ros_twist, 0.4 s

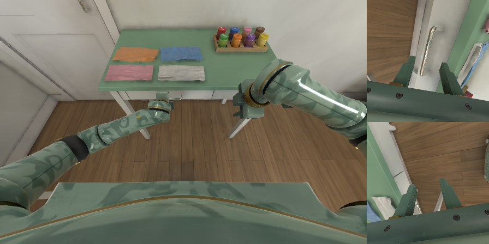R 424 -201 903, 34 -1 -94, -94 1 -34, 44. L 539 87 792, 74 2 -67, 67 1 74, 47. Base. Head 0 62. Camera 159 0 1285, 47 0 -88, 0 -100 0

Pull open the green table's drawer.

right_twist: {linear: {x: 0.000, y: 0.000, z: 0.000}, angular: {x: 0.00, y: 0.00, z: 0.00}}
right_gripper: {position: 0.044}
left_twist: {linear: {x: 0.061, y: -0.041, z: -0.054}, angular: {x: 0.02, y: -0.24, z: 0.00}}
left_gripper: {position: 0.047}
cmd_vel: {linear: {x: 0.000, y: 0.000}, angular: {z: 0.000}}
head: {pan: 0.00, tilt: 0.00}
